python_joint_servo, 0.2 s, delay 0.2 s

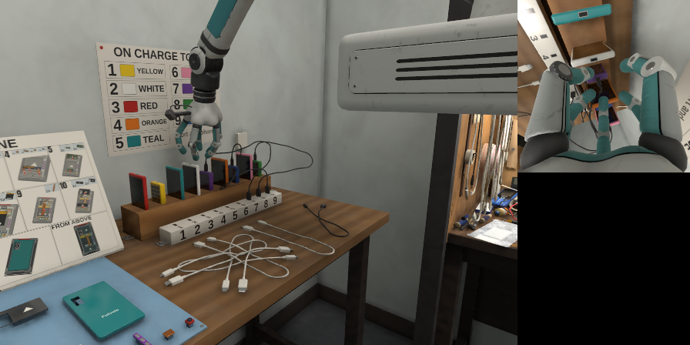R joints 4 55 80 -7 31 65, 749 -62 187, 24 -8 -97, 42 -89 18, 47, tips 0 -37 147, 48 -16 147, 21 28 146, -13 18 147, -21 -7 146. Torso joints 851. Base. Camera -31 560 354, 65 -72 -23, -74 -67 -1
arm.servo_j([0.067, 0.960, 1.389, -0.125, 0.544, 1.141])
arm.gripper.move(0.047)
arm.move_thumb(0.000, -0.037, 0.147)
arm.move_index(0.048, -0.016, 0.147)
arm.move_middle(0.021, 0.028, 0.146)
arm.move_ring(-0.013, 0.018, 0.147)
arm.move_little(-0.021, -0.007, 0.146)
torso.move(0.851)
base.move(0.000, 0.000, 0.000)

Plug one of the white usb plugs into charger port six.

arm.servo_j([0.069, 0.855, 1.424, -0.054, 0.733, 1.077])
arm.move_index(0.048, -0.015, 0.146)
arm.move_little(-0.021, -0.006, 0.146)
